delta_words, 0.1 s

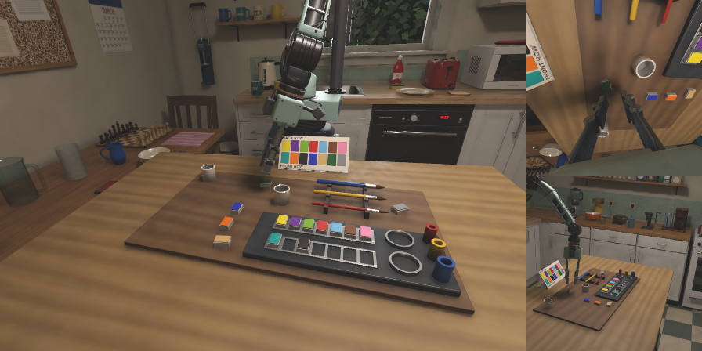R -4 294 656, -34 94 -2, 6 0 -100, 31. Base. Camera 383, -2 45 89, 100 4 0

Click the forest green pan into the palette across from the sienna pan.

R left 4 down 22 away 14 tipaway 1 cw 5 B500500500
